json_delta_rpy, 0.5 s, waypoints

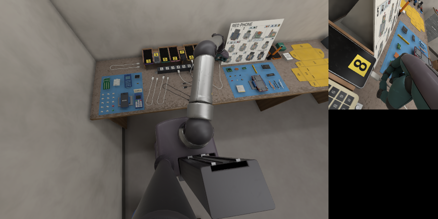R 655 -408 70, 0 0 -100, 1 -100 0, 0, tips 18 40 106, 19 50 108, 7 44 71, -10 40 63, -21 39 57. Base. Camera -1 145 793, 36 -5 -93, -13 -99 0

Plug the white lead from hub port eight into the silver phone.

{"arm": {"position": {"x": 9.6, "y": 2.4, "z": 0.7}, "thumb": {"thumb_x": 1.5, "thumb_y": 12.0, "thumb_z": -7.2}, "index": {"index_x": 2.6, "index_y": -11.2, "index_z": -8.0}, "middle": {"middle_x": 0.1, "middle_y": 0.1, "middle_z": -5.9}, "ring": {"ring_x": 0.1, "ring_y": 0.0, "ring_z": -4.4}, "little": {"little_x": 0.0, "little_y": 0.7, "little_z": -4.1}}, "base": {"forward": 0.1, "left": 0.0, "turn_left": 0.0}}
